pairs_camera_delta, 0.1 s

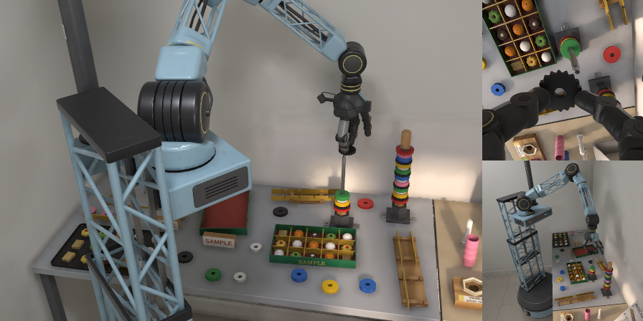R 336 -57 1815, 6 86 52, 50 -47 73, 27, tips 0 -26 176, 30 94 176, 0 24 178, -30 95 176. Base. Camera 2009, -6 -86 -51

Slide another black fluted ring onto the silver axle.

position x=-2 y=-1 z=+13 rotation rx=+0.2 ry=-0.2 rz=-0.7 grip=-15 thumb thumb_x=+0 thumb_y=+9 thumb_z=-3 index index_x=+0 index_y=+0 index_z=+0 middle middle_x=+0 middle_y=-13 middle_z=-5 ring ring_x=+0 ring_y=+0 ring_z=+0
